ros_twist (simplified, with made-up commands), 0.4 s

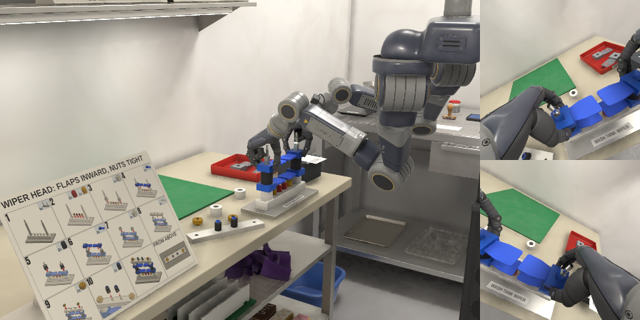R 521 -151 1026, 0 21 -98, 100 -3 0, 38, tips 15 19 124, 23 73 125, 6 73 125, -10 43 56, -22 42 51. L 524 30 1027, 2 -23 -97, -100 0 -2, 38, tips 15 -18 124, 23 -72 126, 6 -71 126, -10 -43 56, -22 -42 51. Base. Camera -304 1421 1509, 53 -80 -28, -83 -55 0

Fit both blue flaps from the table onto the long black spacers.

right_twist: {linear: {x: 0.000, y: 0.001, z: -0.001}, angular: {x: 0.00, y: 0.00, z: 0.00}}
right_gripper: {position: 0.043}
right_thumb: {thumb_x: -0.006, thumb_y: -0.039, thumb_z: 0.006}
right_index: {index_x: 0.003, index_y: 0.027, index_z: 0.004}
right_middle: {middle_x: 0.002, middle_y: 0.021, middle_z: 0.004}
right_ring: {ring_x: 0.000, ring_y: 0.000, ring_z: 0.000}
right_little: {little_x: 0.000, little_y: 0.000, little_z: 0.000}
left_twist: {linear: {x: 0.001, y: -0.001, z: -0.001}, angular: {x: 0.00, y: 0.00, z: 0.00}}
left_gripper: {position: 0.044}
left_thumb: {thumb_x: -0.001, thumb_y: 0.040, thumb_z: 0.005}
left_index: {index_x: 0.002, index_y: -0.025, index_z: 0.003}
left_middle: {middle_x: 0.001, middle_y: -0.024, middle_z: 0.005}
left_ring: {ring_x: 0.000, ring_y: 0.000, ring_z: 0.000}
left_little: {little_x: 0.000, little_y: 0.000, little_z: 0.000}
cmd_vel: {linear: {x: 0.000, y: 0.000}, angular: {z: 0.000}}
